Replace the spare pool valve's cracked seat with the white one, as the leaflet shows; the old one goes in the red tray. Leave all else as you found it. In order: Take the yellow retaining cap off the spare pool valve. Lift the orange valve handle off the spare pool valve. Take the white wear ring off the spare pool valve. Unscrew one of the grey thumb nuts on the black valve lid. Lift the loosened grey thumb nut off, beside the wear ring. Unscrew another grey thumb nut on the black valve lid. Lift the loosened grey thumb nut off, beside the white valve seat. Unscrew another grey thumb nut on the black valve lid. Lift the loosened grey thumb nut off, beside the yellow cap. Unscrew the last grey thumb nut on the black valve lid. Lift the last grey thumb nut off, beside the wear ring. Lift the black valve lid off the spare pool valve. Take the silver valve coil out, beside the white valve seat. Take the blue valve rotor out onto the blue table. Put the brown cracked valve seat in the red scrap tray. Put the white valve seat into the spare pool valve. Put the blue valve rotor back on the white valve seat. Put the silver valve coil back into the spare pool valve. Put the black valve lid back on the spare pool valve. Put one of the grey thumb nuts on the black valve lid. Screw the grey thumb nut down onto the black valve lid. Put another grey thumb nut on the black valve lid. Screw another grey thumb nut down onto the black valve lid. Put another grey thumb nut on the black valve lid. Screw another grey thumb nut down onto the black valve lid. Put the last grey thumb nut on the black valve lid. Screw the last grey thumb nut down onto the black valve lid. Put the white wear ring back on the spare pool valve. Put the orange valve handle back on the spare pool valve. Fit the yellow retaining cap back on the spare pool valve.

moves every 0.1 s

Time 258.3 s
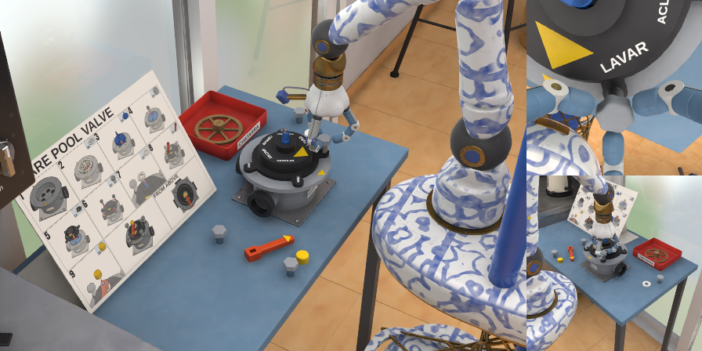C540 R531770593500600500540500591033t500475632i521512632m478512632e587656563

R500500500500442500500
R500500500499442500500
R500500501499443499500
R500500500500443500500
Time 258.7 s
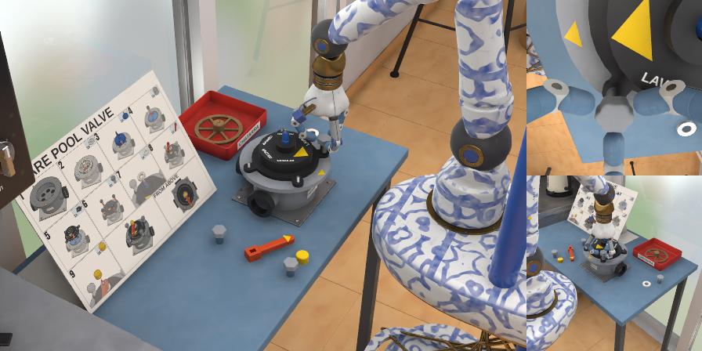C540 R531770593500600500456500590034t500475633i522512632m478512632e587656563

R500500500500443500500
R501500500500443500500
R500500500500443500500
R500500500500443500500
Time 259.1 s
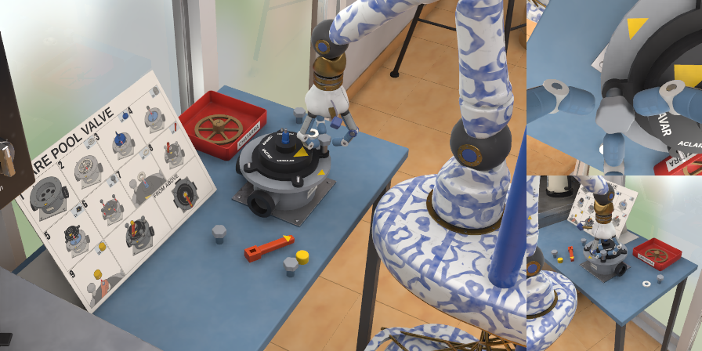C540 R531770593500600500403500526034t500475633i522512632m478512632e587656564

R500500500500442500500
R500500501500442500500
R500499500500442500500
R500499500500443500500
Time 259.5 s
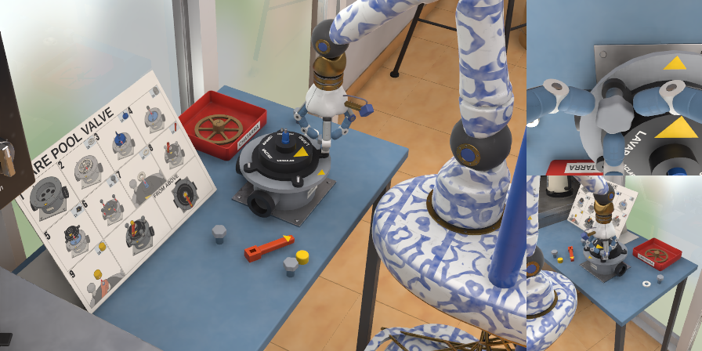C540 R531770593500600500418500442034t500475633i522512632m478512632e587656564

R500500500500443499500
R500500500500443499500
R500500500500443500500
R500500500500443500500
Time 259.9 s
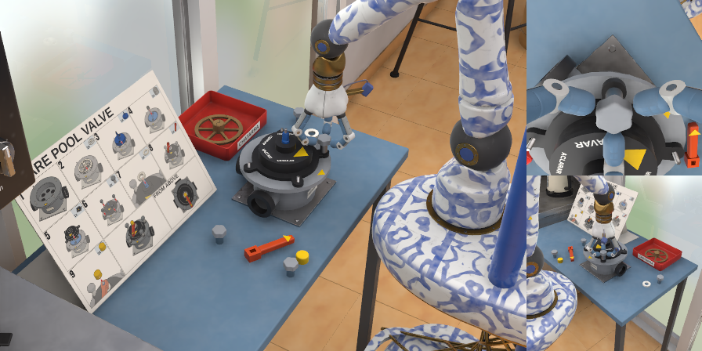C540 R531770593500600500491500400034t500475633i522512632m478512632e587656564

R500500500500444500500
R500500500499443500500
R501500500500447500500t500503500i498499500m502499500
R500500500500466500500t500505500i496498500m504498500
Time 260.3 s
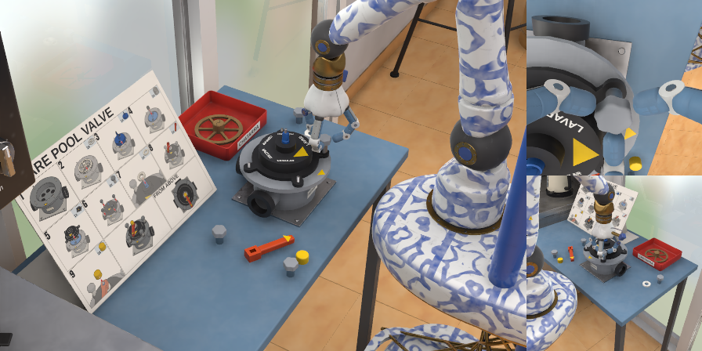C540 R531770593500600500565500424032t500477633i521512632m479512632e587656565

R500499500500487500500t500505500
Rt500504500i496498500m504498500
R500500499500504500500t500498500i499499500m504498500
R500500499500524500500t500501498i497498498m503498498
